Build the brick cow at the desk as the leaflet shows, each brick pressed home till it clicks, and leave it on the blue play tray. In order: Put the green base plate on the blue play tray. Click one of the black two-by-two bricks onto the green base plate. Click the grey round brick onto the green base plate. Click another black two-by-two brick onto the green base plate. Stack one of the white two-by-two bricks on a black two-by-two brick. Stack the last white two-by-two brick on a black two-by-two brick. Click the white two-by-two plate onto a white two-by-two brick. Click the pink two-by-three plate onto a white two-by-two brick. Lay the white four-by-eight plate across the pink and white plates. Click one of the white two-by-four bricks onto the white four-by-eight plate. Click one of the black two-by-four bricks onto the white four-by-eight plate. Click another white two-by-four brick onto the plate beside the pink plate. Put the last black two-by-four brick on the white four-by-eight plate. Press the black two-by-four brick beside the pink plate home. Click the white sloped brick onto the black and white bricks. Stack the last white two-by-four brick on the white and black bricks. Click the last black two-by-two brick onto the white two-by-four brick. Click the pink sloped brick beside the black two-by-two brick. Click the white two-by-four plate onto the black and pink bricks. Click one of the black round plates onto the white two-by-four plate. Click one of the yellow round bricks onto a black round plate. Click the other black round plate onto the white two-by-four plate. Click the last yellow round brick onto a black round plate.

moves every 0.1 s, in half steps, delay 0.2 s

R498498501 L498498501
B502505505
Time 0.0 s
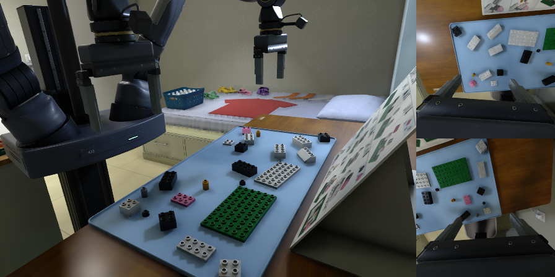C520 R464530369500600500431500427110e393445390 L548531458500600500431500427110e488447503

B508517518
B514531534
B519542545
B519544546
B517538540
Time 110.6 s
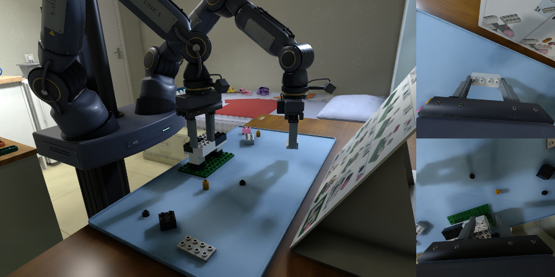C520 R493561411500600500424500435046e439446409 L556571432500600500465500406063e515469482

R463530406500526500500 L432476515500564500500
R464532408500528500500 L431474513500566500500
R463532406498528500500 L431474513500566502500
R462530410498526500500 L432474515502564502500
R465528413500526498500 L432474517500564500500
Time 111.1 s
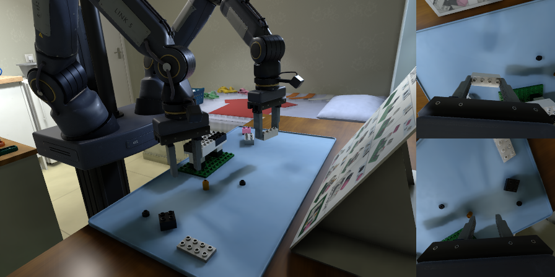C520 R484568386500600500410500455046e435449399 L539564436501600500419500442063e511458491

R467524423500524498500 L432476515500566500500
R475520440500518500500 L432480515500566500500
R483514461498512500500 L432486515500566502500
R491506479 L430490515500566502500
L432494517500564500500
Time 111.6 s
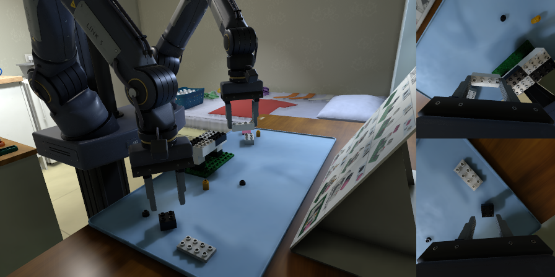C520 R476575366500600501403500474046e433454390 L521559439500600500400500497063e506452498

R500498500500500500500 L434496514500562500500
L443498512500554500500
L459508509500540500500
L473514506500524500500
R498498502 L487512505500512502500
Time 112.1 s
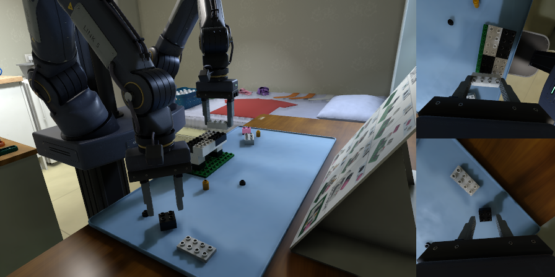C520 R476575364500600500403500476046e433455389 L506558442500600500411500545063e504448502

hold
hold
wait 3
R500498502
L498500502500500498500
hold
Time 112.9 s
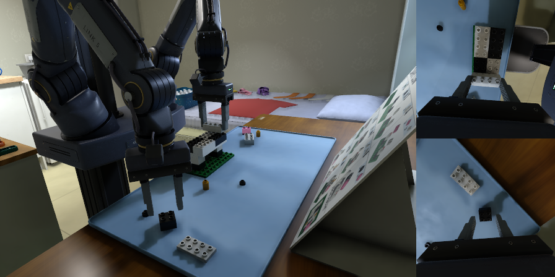C520 R476575365500600500403500475046e433455389 L503560443499600500417499556063e504449502

hold
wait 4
L498504500
L498508498
L495508497
L498504498
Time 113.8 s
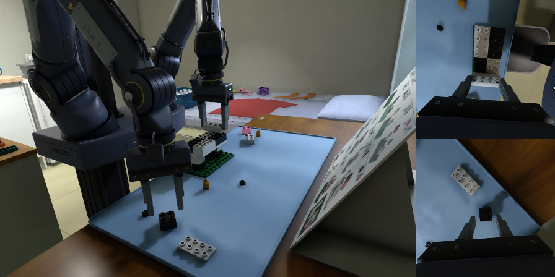C520 R476575365500600500403500475046e433455389 L503560443500600500417500556063e504449501

L500502502
L501502506
L501502504
L500500502
L498500502
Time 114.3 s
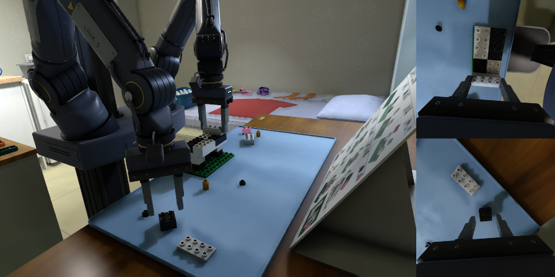C520 R476575365500600500403500475046e433455389 L503562443500600500417500556063e504450500

L497502503
L497504503
L498508502
L498516502
L498524502
R500500502 L498524502
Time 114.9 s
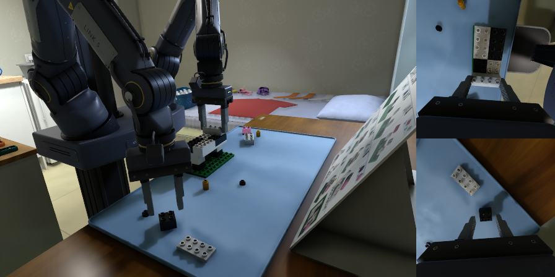C520 R476575365500600500403500475046e434455389 L503562443500600500417500556063e504449500

L498520502
hold
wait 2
L498510502500500500510
L498502502500500500508
L498500502
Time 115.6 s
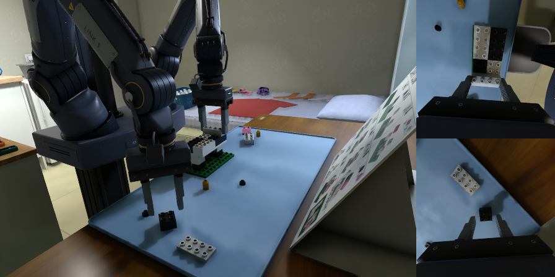C520 R476575365500600500403500475046e434455389 L503563443500600500417500556063e505450499

hold
hold
L498494500
L498482500
L500466502
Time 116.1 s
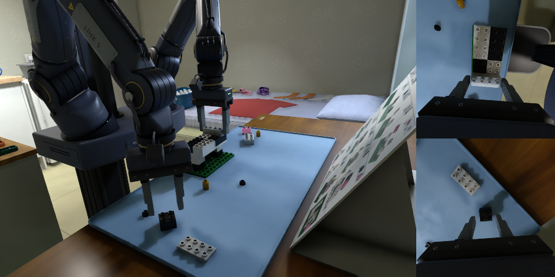C520 R476575365500600500403500475046e434455389 L503563443500600500417500556071e504450499

L506462509500496500500
L514468515500492500475
L524482524500490500500
L527494529500488500500
L529504531500486500500
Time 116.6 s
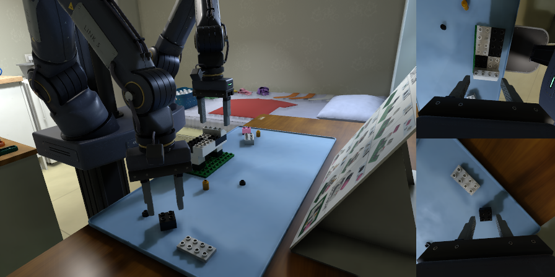C520 R476575365500600500403500475046e434455389 L504556444500600500415500553071e503447504

L532512534500486500500
L544526542500482500500
L555542554500476500500
L560552561500472500500
L565556564500472500500
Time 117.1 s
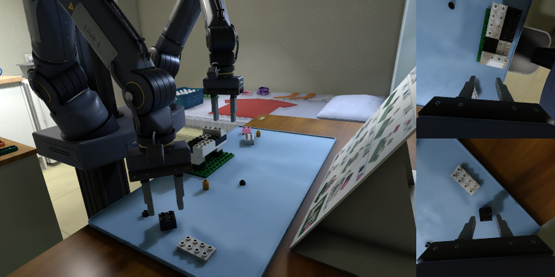C520 R476575365500600500403500475046e434455389 L513558452500600500409500542046e504447510

L562552558500474500500
L555546554500476500500
L541534540500480498500
L529524531500486498500
L514512515
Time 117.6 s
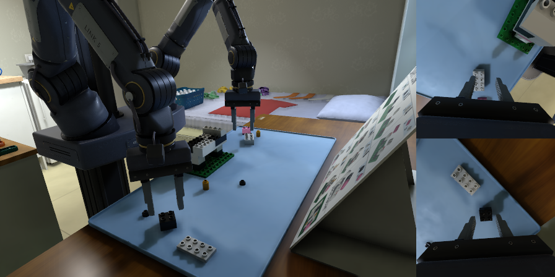C520 R476575365500600500403500475046e434455389 L529572467499600500402499520046e511452513

L506504507500498500500
hold
hold
hold
hold
